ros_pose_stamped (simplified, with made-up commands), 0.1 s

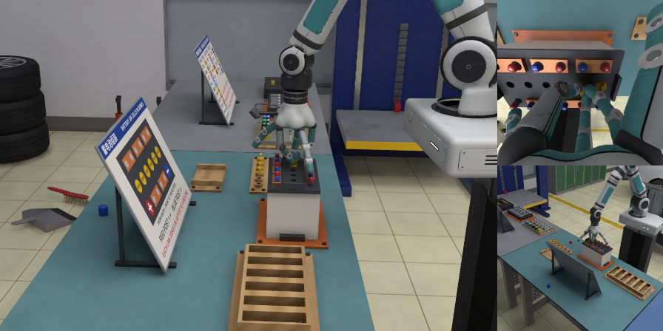R 414 -175 158, 0 0 -100, -85 -53 0, 7, tips 0 -5 146, 112 -37 129, 12 6 145, 4 15 144, -111 -37 129. Base. Camera 587 1311 684, -4 -94 -34, -100 4 1
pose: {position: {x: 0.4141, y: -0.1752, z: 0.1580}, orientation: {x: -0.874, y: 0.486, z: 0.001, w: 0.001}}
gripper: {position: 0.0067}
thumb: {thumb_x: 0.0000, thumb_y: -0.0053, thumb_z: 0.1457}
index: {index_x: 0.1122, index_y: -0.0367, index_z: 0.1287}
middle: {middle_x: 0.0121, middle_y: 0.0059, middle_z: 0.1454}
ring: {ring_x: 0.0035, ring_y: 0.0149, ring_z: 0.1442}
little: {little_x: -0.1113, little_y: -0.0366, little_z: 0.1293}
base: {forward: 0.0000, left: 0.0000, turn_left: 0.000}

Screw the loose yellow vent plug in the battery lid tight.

pose: {position: {x: 0.4140, y: -0.1772, z: 0.1574}, orientation: {x: -0.864, y: 0.504, z: 0.001, w: -0.001}}
gripper: {position: 0.0000}
thumb: {thumb_x: 0.0000, thumb_y: 0.0108, thumb_z: 0.1350}
index: {index_x: 0.1116, index_y: -0.0361, index_z: 0.1293}
middle: {middle_x: 0.0017, middle_y: 0.0023, middle_z: 0.1405}
ring: {ring_x: -0.0009, ring_y: -0.0006, ring_z: 0.1395}
little: {little_x: -0.1117, little_y: -0.0368, little_z: 0.1289}
base: {forward: -0.0001, left: -0.0002, turn_left: 0.000}
